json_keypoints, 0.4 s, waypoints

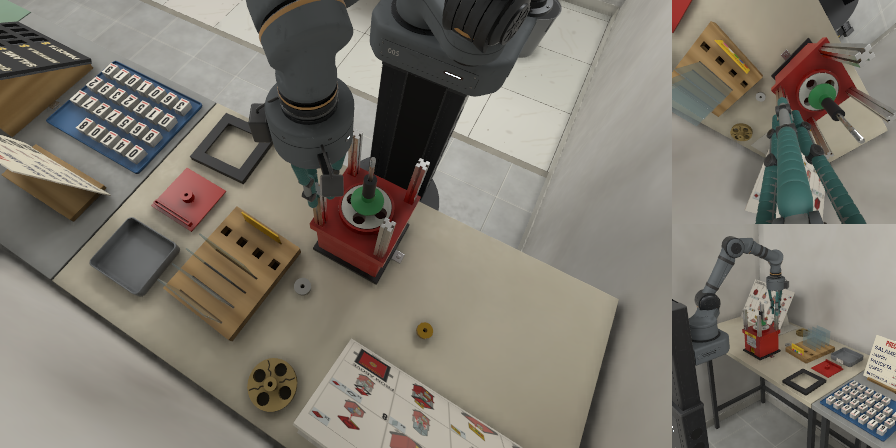R 524 20 249, 1 0 -100, -100 2 -1, 20. Base. Camera 755 191 754, -35 -21 -91, -50 86 -1
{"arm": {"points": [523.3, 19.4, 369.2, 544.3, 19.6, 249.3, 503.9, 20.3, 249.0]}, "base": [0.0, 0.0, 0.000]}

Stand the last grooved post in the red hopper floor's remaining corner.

{"arm": {"points": [522.9, 19.5, 367.2, 549.0, 20.2, 247.2, 497.4, 21.1, 247.1]}}
